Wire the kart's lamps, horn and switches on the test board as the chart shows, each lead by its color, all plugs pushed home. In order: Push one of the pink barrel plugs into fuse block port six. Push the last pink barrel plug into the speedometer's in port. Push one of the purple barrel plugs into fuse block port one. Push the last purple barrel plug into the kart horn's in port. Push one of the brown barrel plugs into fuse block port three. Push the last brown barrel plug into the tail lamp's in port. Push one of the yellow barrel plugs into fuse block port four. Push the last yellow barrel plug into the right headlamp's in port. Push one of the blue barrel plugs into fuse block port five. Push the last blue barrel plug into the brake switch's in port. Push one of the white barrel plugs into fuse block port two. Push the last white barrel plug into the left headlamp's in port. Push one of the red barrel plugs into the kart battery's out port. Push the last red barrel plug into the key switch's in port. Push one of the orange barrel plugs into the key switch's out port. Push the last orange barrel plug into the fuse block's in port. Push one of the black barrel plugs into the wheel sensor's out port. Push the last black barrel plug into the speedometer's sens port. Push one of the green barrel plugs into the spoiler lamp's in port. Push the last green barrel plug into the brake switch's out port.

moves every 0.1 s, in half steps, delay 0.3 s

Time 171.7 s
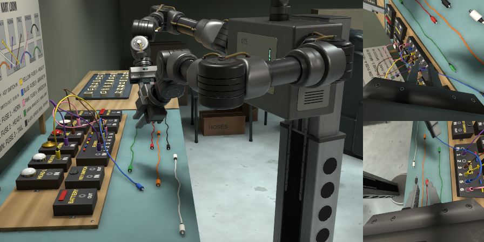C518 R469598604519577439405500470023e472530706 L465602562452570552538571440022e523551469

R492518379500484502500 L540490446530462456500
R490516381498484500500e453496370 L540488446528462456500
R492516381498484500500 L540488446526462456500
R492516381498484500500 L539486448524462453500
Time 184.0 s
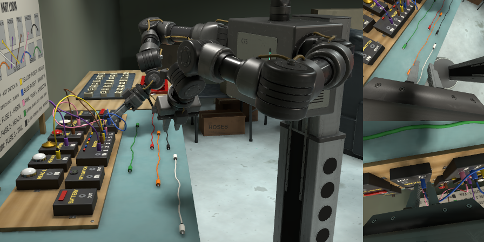C518 R433618634425564484519498402019e468544703 L491598536481576562595500530022e544550449

R523480494472496487500e563478557 L504524547500510500500
R518484491476498486500e554496543 L502520535500508500500
R515486494476498486500e559524546 L502522535500508500500
R522484500471498479500 L501532543500510500500
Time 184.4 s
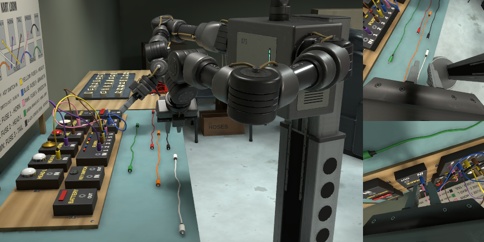C518 R441613636432567470518476405023e483542719 L492605553489577563599500517022e534555458

R533478499463500469500 L503550553500510500500
R539476498456502458500e576562543 L503564553500510500500
R537478494460502451500e558540532 L503568541500508500500
R535482496464504447500e539512521 L502558527
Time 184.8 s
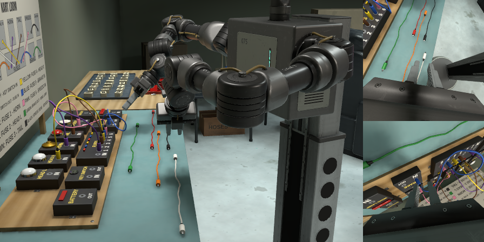C518 R445610634440568457516457411023e496549728 L492610560493577564599500511022e528559464

R534480493469506444500e521502510 L501542518
R533484495473508441500 L500524510
R533480495478512439500 L499510506500502502500
R533482497484514437500
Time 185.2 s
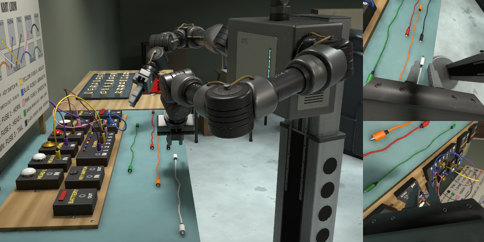C518 R452605634461570440496433426023e505554732 L493622568497577564600499506022e525567470

R533484497490518438500
R531484499494522438500
R533484499500526439500
R531482499502530441500
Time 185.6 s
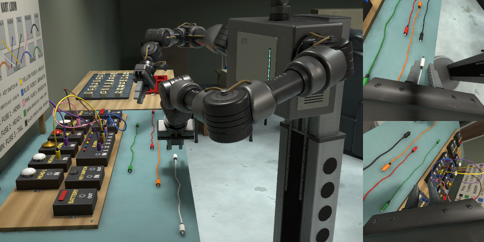C518 R458602633485572432462432437023e503553731 L493624569496577564600500505022e525568470

R531482499506534442500
R528484501507536446500
R526482500511538449500
R524484500510540453500
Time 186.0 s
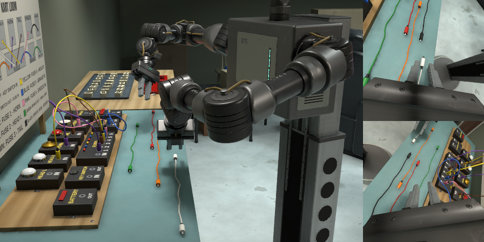C518 R464599633501573432428454449023e500550730 L493624569496577564600500505022e525568470

R524484500512540455500
R520488501510534465500
R514490500508526475500
R508494499504514487500
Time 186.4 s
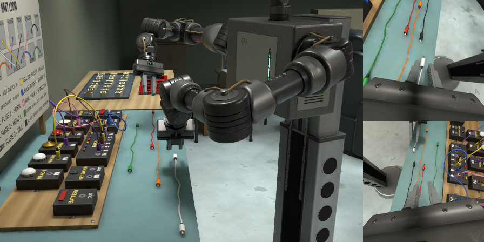C518 R469596633509576435406484469023e499548729 L493624569496577564600500505022e525568470

R502498500501506494500
R500500500
hold
hold
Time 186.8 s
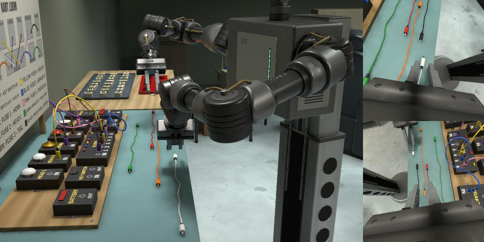C518 R472594633511577437401500484023e498548729 L493624569496577564600500505022e525568470

L501510506
L500522512500498500500
L501538520
L498546522
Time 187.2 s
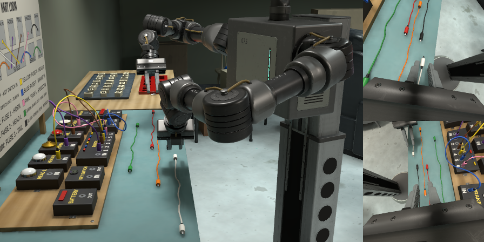C518 R471594633511577437401500484023e498548729 L493624569496577564600500505022e525568470

L501544520e495526517
L498532510
L501518504
hold
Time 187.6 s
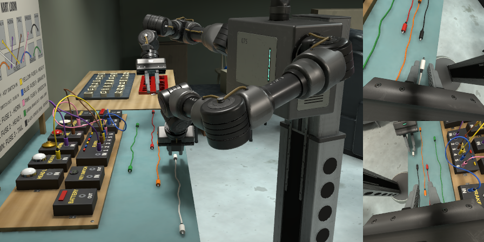C518 R471594633511577437401500484023e498548729 L493633573496577564600500506022e524574474

L500500500
L500498500500500498477
hold
hold
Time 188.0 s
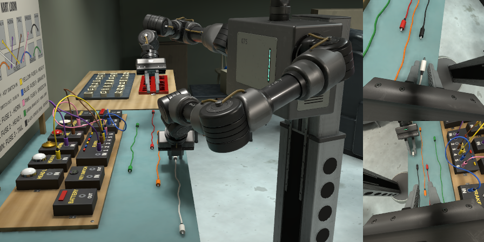C518 R471594633511577437401500484023e498548729 L493635574496577564600500506022e524575475

hold
hold
hold
hold
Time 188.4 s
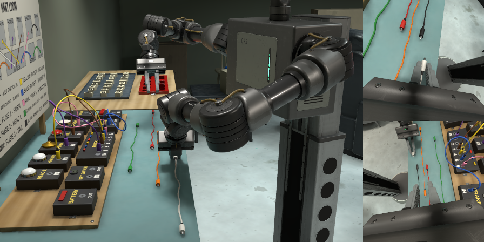C518 R471594633511577437401500484023e498548729 L493635574497577564600499506011e523575475

hold
L500486498502500502500
L500470500501502506500
L497442504500506512500
L498422510499512518500
L494412523497518528500
L493414541496522538500
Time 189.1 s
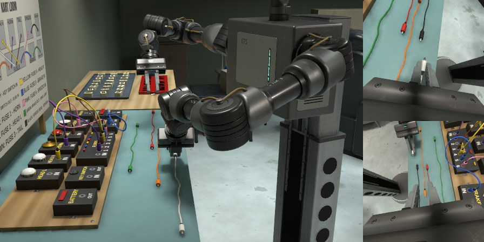C518 R471594633511577437401500484023e498548729 L493630574495576565600503505011e523572474

L488420557494526548500
L487426565491530553500e462442544
L486430569489532555500e459436560
L488432571484530556500e457430566
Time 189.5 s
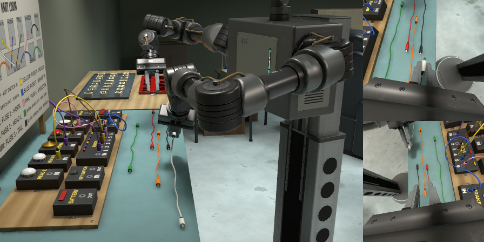C518 R471594633511577437401500484023e498548729 L491613581486576564596526491011e518562477

L488432571483530554500e458424578
L487434567479528553500
L481440554475528553500
L474454536473528552500
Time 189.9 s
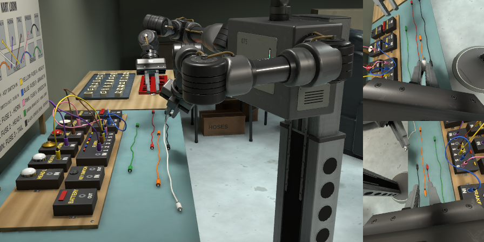C518 R471594633511577437401500484023e498548729 L489600594471573562576557469011e511548490

L459474505469528552500
L445496475467526549500
L432512446464526547500
L428520435462526544500
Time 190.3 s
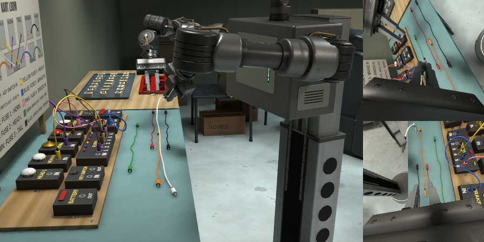C518 R471594633511577437401500484023e498548729 L484591602457571556545570445011e507535502

L427526429458524544500e509504471
L426526431457524541500e508502475
L426526431453524541500e508498479
L426524431451524536500
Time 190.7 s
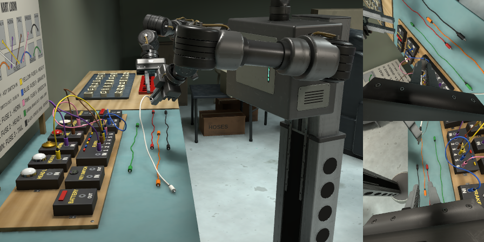C518 R471594633511577437401500484023e498548729 L470594591445569547513563423011e509536497

L426524431450522534500
L428526435450522530500
L423530449453518527500
L420538466460516522500
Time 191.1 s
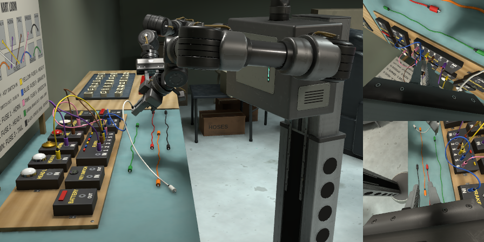C518 R471594633511577437401500484023e498548729 L456599578434567535487535407011e510536494

L420546491469512515500
L430554506480508511500e480532545
L447554511489504506500
L466550510
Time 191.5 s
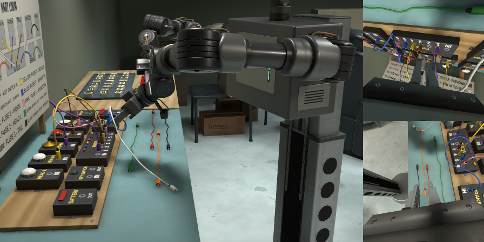C518 R471594633511577437401500484023e498548729 L441606571427564524473506404011e508539497

L483538507
L491526505
hold
hold
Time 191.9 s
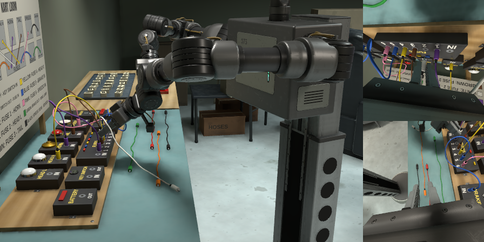C518 R471594633511577437401500484023e498548729 L432616573426564522471500404011e506545503

hold
hold
L500500500
hold
hold
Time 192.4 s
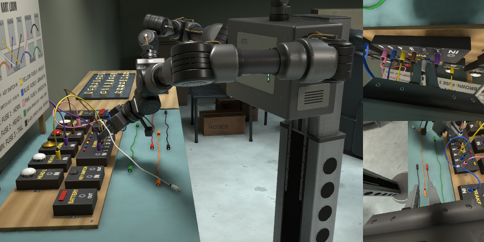C518 R471594633511577437401500484023e498548729 L432617573426563523471500404011e506546503

hold
L500506500
L498514500498500500500
L498520500
L500520500
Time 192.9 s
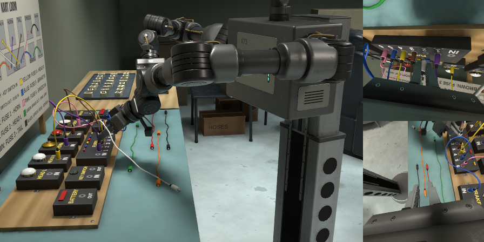C518 R471594633511577437401500484023e498548729 L432617573426563523471501404011e506547503

L500520500
L500520500
L500526500
L500530500
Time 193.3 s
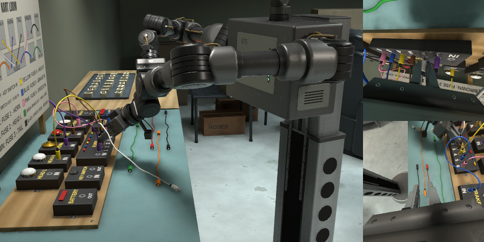C518 R471594633511577437401500484023e498548729 L432620573426564522471500404011e506548504

L500528500
hold
hold
L500522500
